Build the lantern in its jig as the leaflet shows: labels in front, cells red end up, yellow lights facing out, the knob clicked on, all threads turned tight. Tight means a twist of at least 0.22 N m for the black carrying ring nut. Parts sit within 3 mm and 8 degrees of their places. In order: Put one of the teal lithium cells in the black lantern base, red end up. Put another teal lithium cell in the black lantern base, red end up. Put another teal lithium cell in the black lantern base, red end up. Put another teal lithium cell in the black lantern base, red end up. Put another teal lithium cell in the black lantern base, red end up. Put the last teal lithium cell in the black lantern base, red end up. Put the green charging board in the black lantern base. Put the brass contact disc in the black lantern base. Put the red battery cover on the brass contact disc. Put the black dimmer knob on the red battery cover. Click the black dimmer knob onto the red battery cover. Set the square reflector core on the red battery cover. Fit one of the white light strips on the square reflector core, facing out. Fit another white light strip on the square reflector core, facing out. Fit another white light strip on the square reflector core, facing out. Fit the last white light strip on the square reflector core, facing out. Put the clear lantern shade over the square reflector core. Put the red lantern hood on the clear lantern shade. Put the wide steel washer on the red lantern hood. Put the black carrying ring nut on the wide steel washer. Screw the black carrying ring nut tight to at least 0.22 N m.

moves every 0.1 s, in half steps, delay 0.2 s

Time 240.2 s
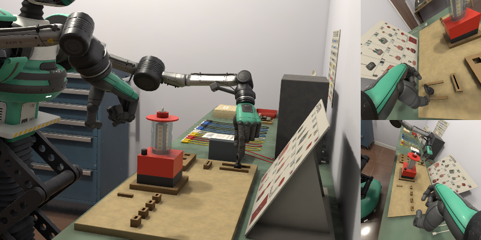C511 R466553479488599511567500574015t518526607i517568608m506544574r490541566l478539560e376514464 L548588603492600498491502600033t515486624i515421625m506456575r490460566l479461560e473540649

hold
L500518500
L500538500
L499546498502498499500
L501536497
L500522500
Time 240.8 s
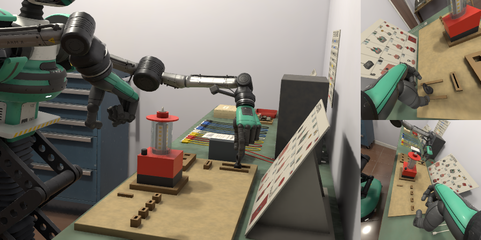C511 R466553479488599510567500574015t518526607i517568608m506544574r490541566l478539560e377514464 L548592603492600498491502600033t515486624i515421625m506456575r490460566l478461560e473540647

hold
hold
hold
Lt500495500i500505500
hold
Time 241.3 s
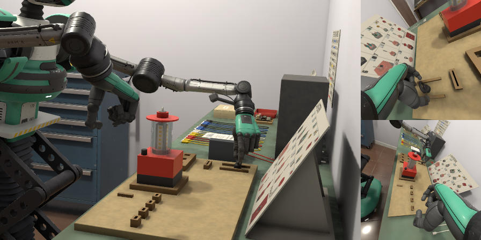C511 R466553479488599510567500574015t518526607i517568608m506544574r490541566l478539560e377514464 L548597602493600498491501600033t515486624i515421625m506456575r490460566l478461560e472541646

Lt500495500i500505500
Lt500496500i500505500
Lt500496500i500505500
Lt500496500i500505500
Lt500496500i500505500
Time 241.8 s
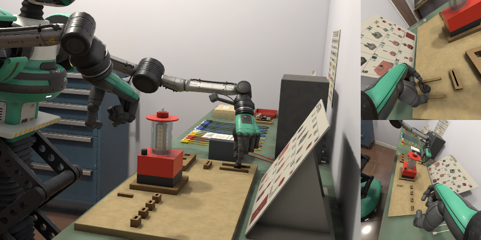C511 R466553479488599510567500574015t518526607i517568608m506544574r490541566l478539560e377514464 L548597602493600498491501600023t515480624i515427625m506456575r490460566l478461560e472541646

Lt500499500i500502500
Lt500494499i501506499m500500498r500500498l500500499
Lt500489497i501511497m500500497r500500497l501500497
L500488500t501487497i502513497m500500497r500500497
L500470500t501486497i501514497m500500497r500500497l501499497
L498452501m500500497r500500497l501499497
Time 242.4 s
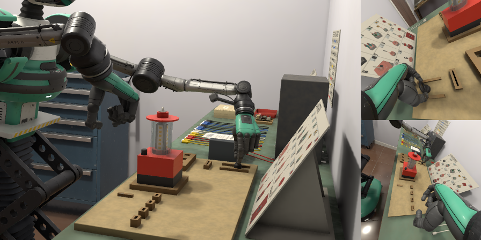C511 R466553479488599510567500574015t518526607i517568608m506544574r490541566l478539560e377514464 L548597602493600498490501600019t515477624i515431625m506456572r490460564l479461558e472541646

L496444499500498500500m500500497r500500497
L489440493500488500500m500500497r500500497l500500498
L481436485498476501500e488522554
L469432476498460501500m500500497r500499497l500500498e480530568
L456428468499446503500
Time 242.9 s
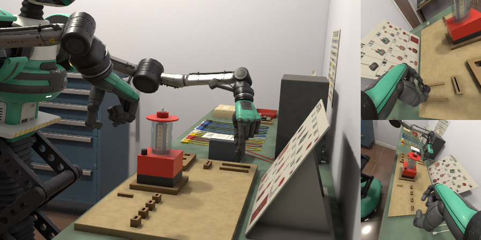C511 R466553479488599510567500574015t518526607i517568608m506544574r490541566l478539560e377514464 L547584602493600499485500599019t515477624i515431625m506456568r490460560l479460554e472542651

L447428460499434503500m500500497l500499498
L441420454498424501500
L435416449498418501500m500499498r499499499
L433414448498416501500
L435416448499414503500
